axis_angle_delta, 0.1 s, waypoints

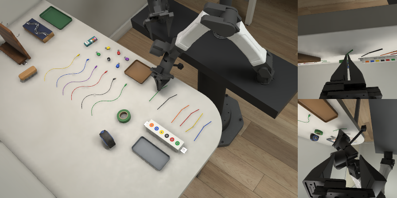R 218 -152 181, 48 67 -56, -84 55 -6, 75. L 359 -48 13, 76 5 -65, -6 100 0, 3. Camera 839 561 1190, -29 -44 -85, -69 71 -13

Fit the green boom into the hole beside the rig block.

left position: 0.0 0.0 0.0; rotation: 0.53 0.79 0.31 0.6; gripper: 0.3
